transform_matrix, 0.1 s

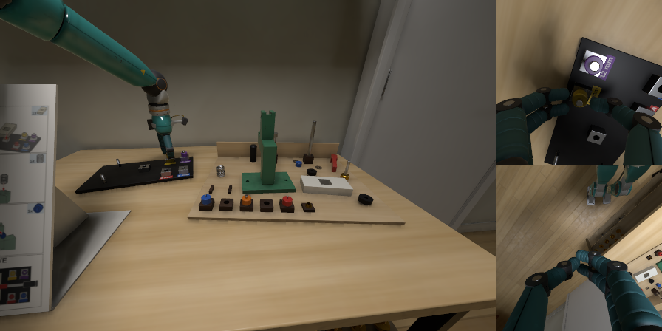R 332 -272 336, 0 1 -100, 0 100 1, 0, tips 0 -7 145, 12 3 146, -12 3 146. L 453 618 34, 2 6 -100, -36 -93 -6, 26, tips 0 22 129, 12 -21 131, -12 -21 131. Base. Head 37 26. Camera 181 55 265, 72 54 -44, 60 -80 0
right matrix: -1.000 -0.003 0.001 0.332 -0.003 1.000 0.006 -0.272 -0.001 0.006 -1.000 0.336; gripper: 0.000; thumb: 0.000 -0.007 0.145; index: 0.012 0.003 0.146; middle: -0.012 0.003 0.146
left matrix: 0.934 -0.357 0.019 0.453 -0.357 -0.932 0.057 0.618 -0.002 -0.060 -0.998 0.034; gripper: 0.026; thumb: 0.000 0.022 0.129; index: 0.012 -0.021 0.131; middle: -0.012 -0.021 0.131
base: 0.000 0.000 0.000
head: 0.644 0.454

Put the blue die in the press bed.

right thumb: 0.000 -0.006 0.145; index: 0.012 0.002 0.146; middle: -0.012 0.002 0.146
left matrix: 0.934 -0.357 0.020 0.452 -0.357 -0.932 0.057 0.612 -0.002 -0.061 -0.998 0.059; gripper: 0.031; thumb: 0.000 0.025 0.129; index: 0.012 -0.022 0.130; middle: -0.012 -0.024 0.130
